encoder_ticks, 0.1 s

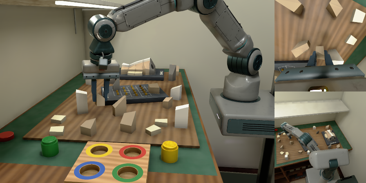R joints -45 45 -16 67 3 67 -82, 596 344 71, 11 -12 -99, 91 41 5, 25. Torso joints 390. Base. Camera 372 1103 334, 13 -95 -30, -99 -13 0
1540,2562,1862,2814,2081,2812,1112,25,390,0,0,2048

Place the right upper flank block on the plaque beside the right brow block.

1532,2497,1810,2925,2131,2822,1297,0,389,0,0,2048
